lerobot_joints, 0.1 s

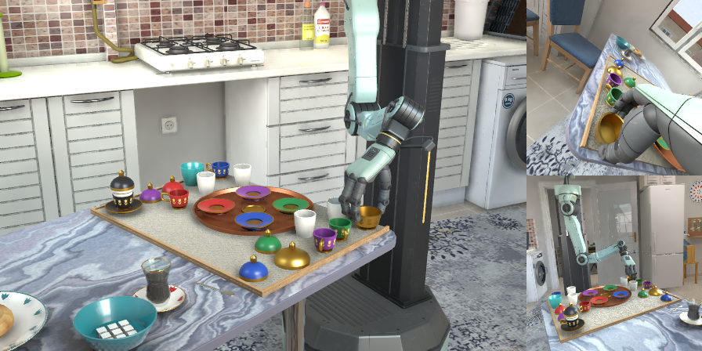R joints -67 5 108 -35 -96 59, 361 388 52, 1 0 -100, 100 -2 1, 64, tips 20 14 149, 31 98 150, 8 98 150, -13 48 79. Torso joints 616. Base. Camera 1379 1518 671, -50 -80 -33, -85 53 0
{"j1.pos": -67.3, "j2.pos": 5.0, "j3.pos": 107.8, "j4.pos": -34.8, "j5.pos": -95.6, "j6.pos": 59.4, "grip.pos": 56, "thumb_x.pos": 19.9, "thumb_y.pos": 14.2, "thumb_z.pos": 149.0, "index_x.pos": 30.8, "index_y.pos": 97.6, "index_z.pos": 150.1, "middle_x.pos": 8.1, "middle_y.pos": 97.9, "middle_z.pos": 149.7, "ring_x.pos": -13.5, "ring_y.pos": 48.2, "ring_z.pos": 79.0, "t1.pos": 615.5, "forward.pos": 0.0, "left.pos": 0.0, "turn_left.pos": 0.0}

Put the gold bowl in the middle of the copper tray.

{"j1.pos": -67.3, "j2.pos": 5.0, "j3.pos": 108.1, "j4.pos": -34.9, "j5.pos": -95.9, "j6.pos": 59.2, "grip.pos": 41, "thumb_x.pos": 19.9, "thumb_y.pos": 22.4, "thumb_z.pos": 148.0, "index_x.pos": 30.0, "index_y.pos": 94.5, "index_z.pos": 150.1, "middle_x.pos": 8.1, "middle_y.pos": 94.8, "middle_z.pos": 149.0, "ring_x.pos": -13.4, "ring_y.pos": 48.0, "ring_z.pos": 75.9, "t1.pos": 615.6, "forward.pos": 0.1, "left.pos": 0.0, "turn_left.pos": 0.0}
